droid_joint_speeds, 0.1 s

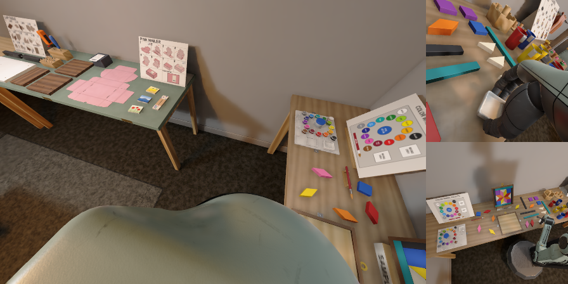R joints 111 -11 132 -14 -87 21, -93 -355 21, 0 0 -100, -71 -70 0, 51, tips 19 20 149, 31 90 150, 8 91 150, -13 49 78. Torso joints 576. Base. Camera 92 36 765, 49 29 -82, 51 -86 0

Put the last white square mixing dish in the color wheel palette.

[0.00, 0.02, 0.04, 0.00, -0.06, -0.02, 0.69, 0.000, 0.000, 0.000, 0.000, 0.000, 0.000, 0.000, 0.000, 0.000, 0.000, 0.000, -0.013, 0.000, 0.000, 0.000, 0.00]
